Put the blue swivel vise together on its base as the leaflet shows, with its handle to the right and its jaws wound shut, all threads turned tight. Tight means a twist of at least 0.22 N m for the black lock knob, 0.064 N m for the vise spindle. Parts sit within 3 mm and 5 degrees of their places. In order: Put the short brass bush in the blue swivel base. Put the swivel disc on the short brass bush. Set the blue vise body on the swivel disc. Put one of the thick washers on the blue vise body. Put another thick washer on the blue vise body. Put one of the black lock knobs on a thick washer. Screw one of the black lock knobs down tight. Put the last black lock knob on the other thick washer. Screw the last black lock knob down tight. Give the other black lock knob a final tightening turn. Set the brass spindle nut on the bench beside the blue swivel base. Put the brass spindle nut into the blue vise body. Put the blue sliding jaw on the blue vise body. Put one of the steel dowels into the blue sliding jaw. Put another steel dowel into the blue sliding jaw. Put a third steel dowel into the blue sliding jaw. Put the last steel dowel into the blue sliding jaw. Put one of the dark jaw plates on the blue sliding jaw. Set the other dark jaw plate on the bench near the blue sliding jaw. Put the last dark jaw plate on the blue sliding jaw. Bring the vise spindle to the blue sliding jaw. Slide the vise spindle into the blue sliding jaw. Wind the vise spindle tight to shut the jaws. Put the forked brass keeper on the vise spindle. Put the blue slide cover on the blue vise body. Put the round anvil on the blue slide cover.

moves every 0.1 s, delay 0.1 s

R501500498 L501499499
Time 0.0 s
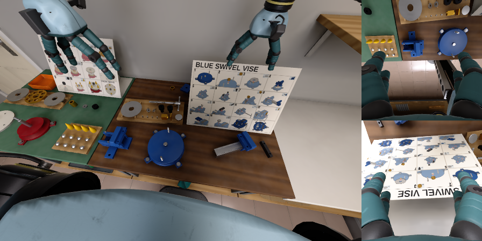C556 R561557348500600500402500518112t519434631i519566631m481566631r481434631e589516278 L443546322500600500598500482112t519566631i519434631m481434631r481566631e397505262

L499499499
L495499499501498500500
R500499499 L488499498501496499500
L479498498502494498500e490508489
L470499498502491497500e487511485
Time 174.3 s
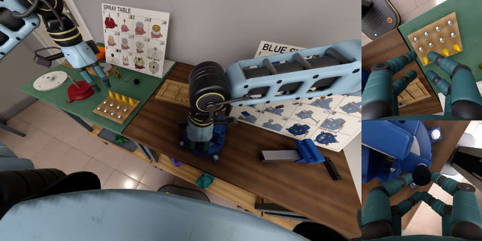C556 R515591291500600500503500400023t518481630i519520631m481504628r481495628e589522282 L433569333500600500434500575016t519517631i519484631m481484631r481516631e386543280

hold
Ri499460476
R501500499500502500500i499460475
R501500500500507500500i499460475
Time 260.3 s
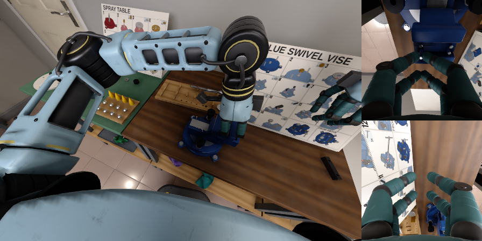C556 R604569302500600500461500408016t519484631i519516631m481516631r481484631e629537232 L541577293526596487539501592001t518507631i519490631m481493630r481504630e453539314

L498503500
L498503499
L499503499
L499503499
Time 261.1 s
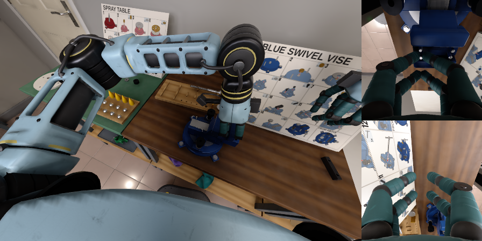C556 R605569302500600500461500408016t519484631i519516631m481516631r481484631e629537232 L541579293526596487539502592001t518507631i519490631m481493630r481504630e453540314

R504505493500498502500t500494500i500506500m500506500r500494500 Lt500494498i500511495m500509496r500491496
R509511486501496504500t500482500i500518500m500518500r500482500 Lt500498500i500504499m500503499r500497499
R514519473501494507500t500471500i500529500m500529500r500471500 Lt500501500i500499500m500499500r500501500
R517525462502493509500t500470500i500531500m500531500r500469500 Lt500503500i500497500m500497500r500503500
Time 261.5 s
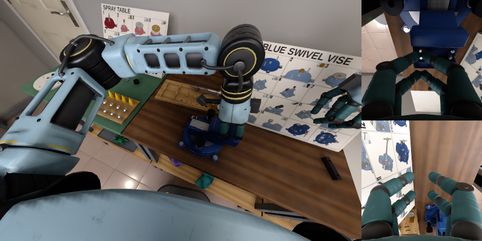C556 R606571300498600500463499407027t519478631i519521631m481521631r481479632e629539230 L541579293526596487539502592001t518508631i519490631m481493630r481505631e453540314

R519530454502491511500 Lt500505500i500495500m500495500r500505500
R522532453502490512500r500487499 Lt500508500i500493500m500494500r500509500
R528535459503489513500 Lt500506500i500496500m500494500
R534537468503489514500 Lt500503500r500506500
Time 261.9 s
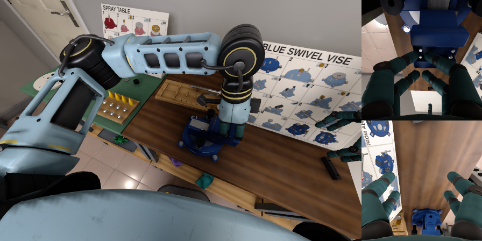C556 R613582285484599502473498404085t519449631i519550632m481550631r481450632e629554213 L541579293525596487539502592011t518513631i519486631m481488631r481509631e453540315

R539537479504489514500
R539535487504490512500 Lr500502500
R529530493503493508500
R517524496502496504500 L499498499
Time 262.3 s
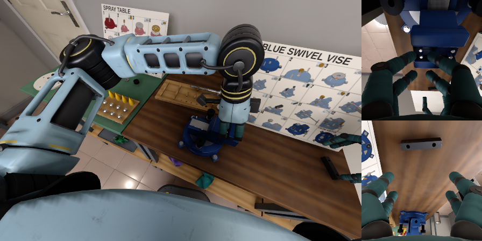C556 R626595276466594504487499401088t519448631i519552631m481552631r481448631e625561203 L541579294525596487539502592016t518516631i519484631m481484631r481515631e453540315

R506514498 L498490499
L495481500
L482476505501500501500
R499499500 L467477511502500502500
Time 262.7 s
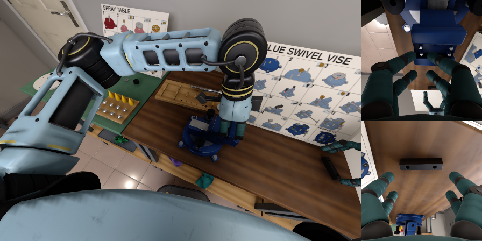C556 R631602275462592504491500400088t519448631i519552631m481552631r481448631e625561202 L540576293525596487539502592016t518516631i519484631m481484631r481516631e452539314

L453485517502500503500
L444493520502500504500
L441498521502500505500
L440499521502500505500
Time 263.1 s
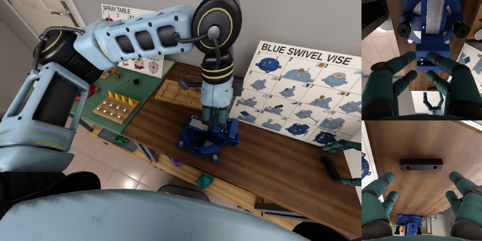C556 R631602276462593504491500400088t519448631i519552631m481552631r481448631e625561202 L526570299523597489539501592016t518516631i519484631m481484631r481516631e440537314

L440499521502500505500
L440500520502501505500
L440500520502501505500
L439499521502500505500
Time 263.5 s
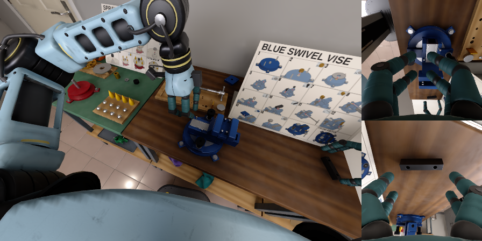C556 R631602276462593504491500400088t519448631i519552631m481552631r481448631e625561202 L505570307518598492539501592016t518516631i519484631m481484631r481516631e422539311

L439499521502500505500
L440499521502500505500
L440500521502500505500
L440500521502500505500
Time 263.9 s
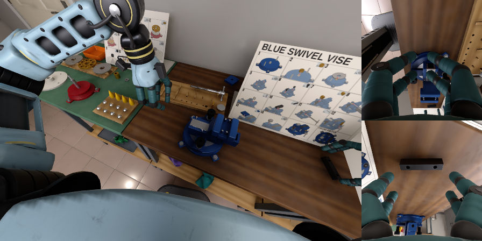C556 R631601276463593504491500400088t519448631i519552631m481552631r481448631e626561202 L486570314514599494539500592016t518516631i519484631m481484631r481516631e406542302

L439500521502500505500
L439499521502500505500
L439500521502500506500
L440500521503500506500
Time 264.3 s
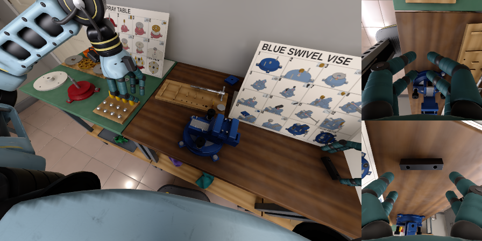C556 R631601276463593504491500400088t519448631i519552631m481552631r481448631e626561202 L462569323508600496539500592016t518516631i519484631m481484631r481516631e394544292

L442500521503500505500
L446499519503500504500
L456499515502500504500
L468500510
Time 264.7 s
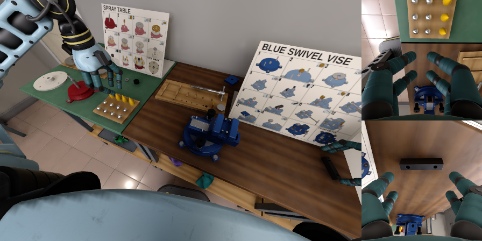C556 R631601276463593504491500400088t519448631i519552631m481552631r481448631e626561202 L441569330503600499539500592016t518516631i519484631m481484631r481516631e388546284

L482500506
L492500502
hold
hold
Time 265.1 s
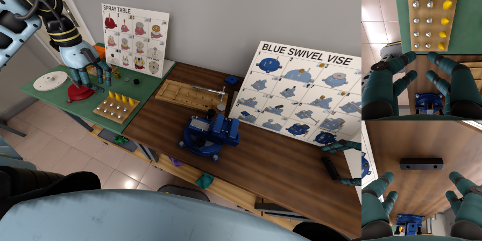C556 R631601276463593504491500400088t519448631i519552631m481552631r481448631e626561202 L433569333501600500539500592016t518516631i519484631m481484631r481516631e386546281

R499506499
R499513499
R500518499
R500517499
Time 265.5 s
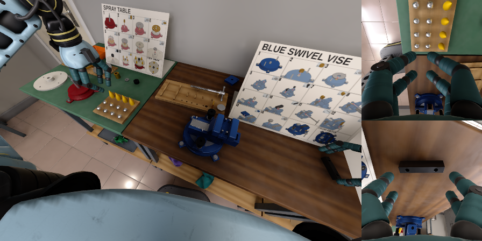C556 R631604276463593504491500400088t519448631i519552631m481552631r481448631e626561202 L433569333501600500539500592016t518516631i519484631m481484631r481516631e386546281

R500511499
hold
R500501499
Rt500505500i500495500m500494500r500506500
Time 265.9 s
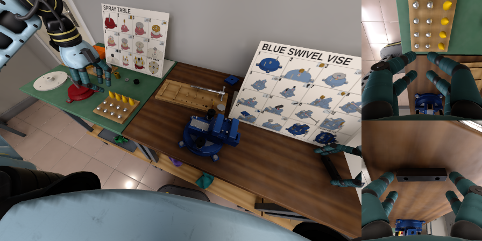C556 R631608276463593504491500400088t519448631i519552631m481552631r481448631e626561202 L433569333500600500539500592016t518516631i519484631m481484631r481516631e386546281

Rt500511500i500489500m500488500r500512500
Rt500511500m500488500r500512500
Rt499500500i500499500m500499500r500501500
Rt500503500i500494500m500495500r500505500
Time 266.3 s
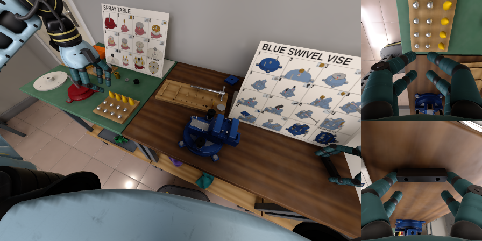C556 R631608276463593504491500400073t519456631i519545631m481542631r481458631e625561202 L433569333500600500539500592016t518516631i519484631m481484631r481516631e386546281

Rt500508500i500485500m500488500r500512500
R499498500t500514499i500479498m500480498r500520498
R496489500
R491480502500501500500t500518498i500475497m500484497r500516497
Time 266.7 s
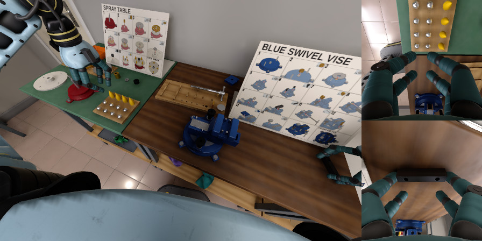C556 R631608276463593504491500400071t519457631i519543632m481530631r481470631e625561202 L433569333500600500539500592016t518516631i519484631m481484631r481516631e386546281

R475475506500502500500t500515499i500479498m500494499r500506499e500502501
R459474511500504499500t500511499i500484498m500503500r500497500e501501504
R446475514500505499500t500509500i500487499m500509502r500491502e502499506
R441476515500505500500t500507500i500489500m500511502r500489502e504496509 Le499496499
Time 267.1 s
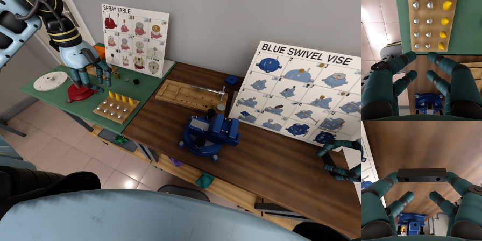C556 R621600279464593505487500401071t519458631i519544631m481523629r481477629e625561202 L433569333500600500539500592016t518516631i519484631m481484631r481516631e386546281

R439477516500505500500t500505500i500491500m500509501r500491501e506492513
R439477516500505500500i500492500m500507500r500493500e507490519
R439478516500506500500t500504500i500493500m500506500r500494500
R439477516500506501500i500492500m500503500r500497500
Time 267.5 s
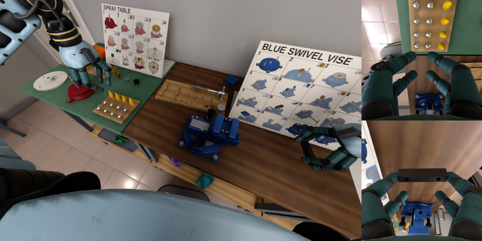C556 R599592285466594507481500402072t519457631i519545631m481533631r481467631e627559206 L433569333500600500539500592016t518516631i519484631m481484631r481516631e386545281

R439477515500505501500t500508500i500486500m500497500r500503500 L499500499
R438477516500505501500t500512500i500480499m500490499r500510499
R438477516500505501500t500514499i500476498m500486498r500514498
R438477516500506501500t500513499i500479498m500490498r500509498
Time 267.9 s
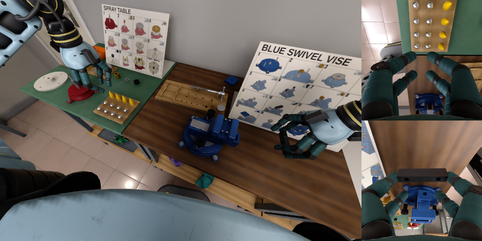C556 R578584291467594509474500403071t519458631i519545631m481530630r481470630e630550217 L433570333500600500539500592016t518516631i519484631m481484631r481516631e386545280

R439477516501506501500t500510499i500483499m500499500r500501500
R439477516501505501500t500508500i500487499m500506501r500494501
R439477516500505501500t500506500i500489500m500509502r500491502e480456551
R439478516500505501500t500505500i500491500m500509501r500491501
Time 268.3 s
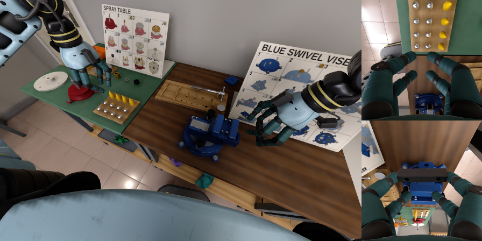C556 R556576297468594511468500405071t519458631i519545631m481527630r481473630e629536235 L433570333500600500539500592016t518516631i519484631m481484631r481516631e386545280

R444482514500505501500t500504500i500492500m500507501r500493501
R452489512501504501500i500493500m500505500r500495500
R468501508501503501500t500506500i500491500m500501500r500499500
R483511504t500509499i500485499m500495499r500505499
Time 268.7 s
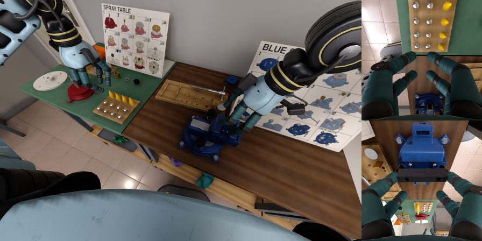C556 R537570302469594513462500407072t519457631i519545631m481534631r481465631e619522252 L433569333501600500539500592016t518516631i519484631m481484631r481516631e387545280

R494512501t500513499i500479498m500489498r500511498
Ri500478498m500489498r500511498
Rt500510500i500483499m500496500r500505500
Rt500508500i500486500m500503501r500497501
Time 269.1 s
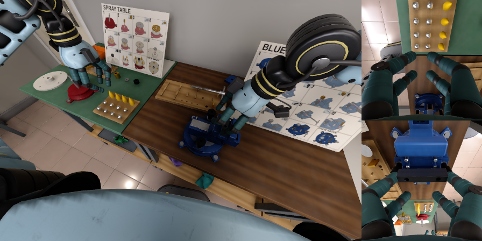C556 R534574302469594513461500408070t519458631i519544631m481525629r481474629e616521256 L433569333501600500539500592016t518516631i519484631m481484631r481516631e386545280

Rt500506500i500489500m500507501r500493501
Rt500506500i501491500m500508501r500492501
Rt500505500i501492500m500507501r500493501
R502500499t500504500i501493500m500506500r500494500
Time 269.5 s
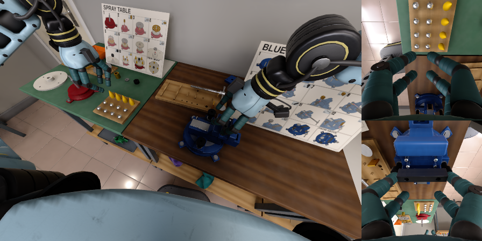C556 R534574303468594513461500408071t519457631i519545631m481531631r481468631e617521255 L433569333501600500539500592016t518516631i519484631m481484631r481516631e386545280

Rm500504500r500496500
R502500498t500507500i501488500m500498500r500502500
Rt500510500i501483499m500492499r500508499
Rt500514499i501478498m500487498r500513498
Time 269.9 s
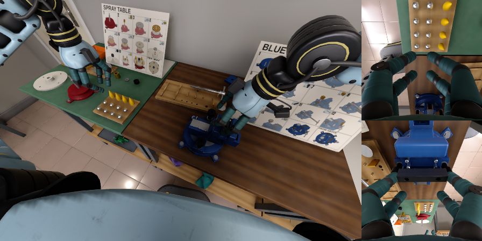C556 R534574303468594513461500408072t519457631i519545631m481535631r481464631e617521255 L433569333501600500539500592016t518516631i519484631m481484631r481516631e386545280

Rt500513500i501480499m500490499r500510499
Rt500510500i501484499m500498500r500502500
R500500499t500507500i501488500m500506501r500494501
R500502500500500499500t500505500i501490500m500509501r500491501
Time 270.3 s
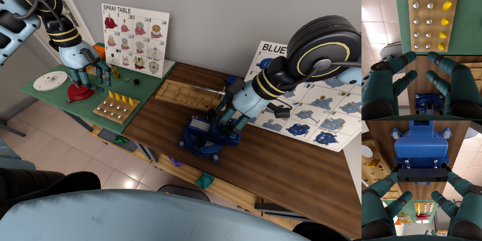C556 R534574302468594513461500408071t519458631i519545631m481525630r481474630e617521255 L433569333501600500539500592016t518516631i519484631m481484631r481516631e386545280

R500503500i501492500m500508501r500491501
R501504499500501498500t500504500i501492500m500506501
R501503499i501492500
R500503499t500507500i501487500m500498500r500502500
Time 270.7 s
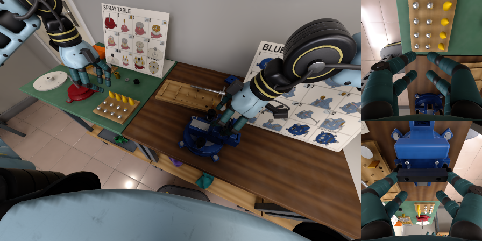C556 R534575303470594513461501408072t519457631i519545631m481534631r481465631e617521256 L433569333501600500539500592016t518516631i519484631m481484631r481516631e386545280

R500502499500500500500t500511500i501482499m500492499r500508499
R501503499500500501500t500513499i501479498m500488498r500511498
R501503499501500502500i501481498m500492498
R501504498501500503500t500510500i501484500m500499500r500501500
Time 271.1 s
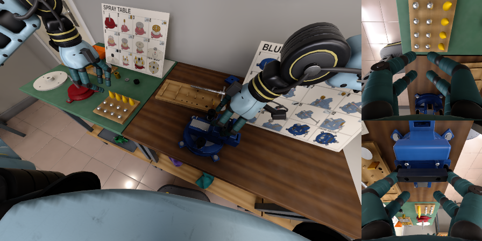C556 R534577303470594514461501408071t519458631i519544631m481527630r481472630e616521256 L433569333501600500539500592016t518516631i519484631m481484631r481516631e386545280

R501504498t500507500i501488500m500505501r500495501
R501504498t500506500i501490500m500508501r500492501
R500504499t500505500i501491500m500508501r500492501
R500505499t500504500i501492500m500507501r500494501
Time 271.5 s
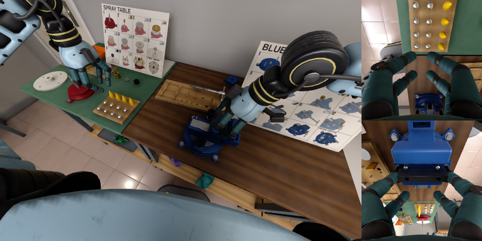C556 R534578303468594514461500408071t519458631i519545631m481530631r481469630e618523255 L433569333501600500539500592016t518516631i519484631m481484631r481516631e386545280

R500504499i501493500r500495500
Rt500506500i501488500m500499500r500501500
Rt500510500i501483499m500493499r500507499
Rt500514499i501477498m500487497r500513498
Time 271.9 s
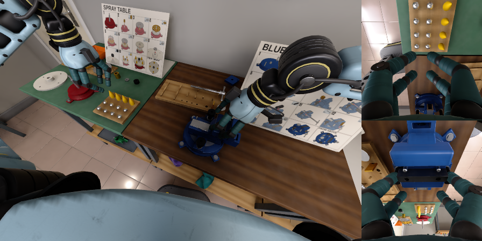C556 R534580303468594514461500408072t519457631i519545631m481535631r481465631e618523256 L433569333501600500539500592016t518516631i519484631m481484631r481516631e386545280

Ri501478498m500489498
Rt500510500i501485500m500499500r500501500
Rt500504500i501492500
Rt500499500i500499500m500505501r500495501
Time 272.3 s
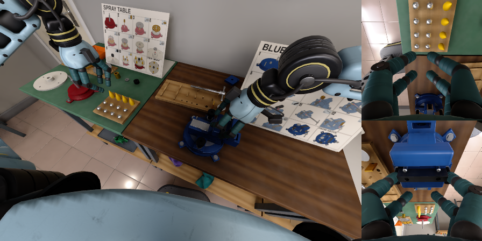C556 R534580303468594514461500408071t519458631i519545631m481524629r481475629e618523256 L433569333501600500539500592016t518516631i519484631m481484631r481516631e386545280

Rt500498500i500502500m500505500r500495500
Rt500496500i500504500m500506500r500494500
Rt500490500i500510500m500517501r500483501
Rt500489500i500511500m500520501r500480501
